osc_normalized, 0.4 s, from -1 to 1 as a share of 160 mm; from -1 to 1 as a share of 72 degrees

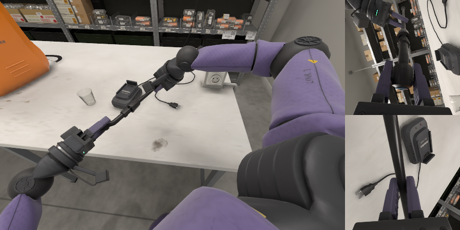R 445 -251 176, 62 24 -75, 71 24 66, 11. L 386 -45 183, 32 -95 0, 41 15 -90, 28. Camera 97 -51 475, 51 -41 -75, -63 -78 0

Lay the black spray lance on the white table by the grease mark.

[0.003, -0.002, -0.005, -0.014, 0.035, 0.001, 1.00, -0.051, -0.022, 0.042, 0.225, -0.635, -0.009, 1.00]
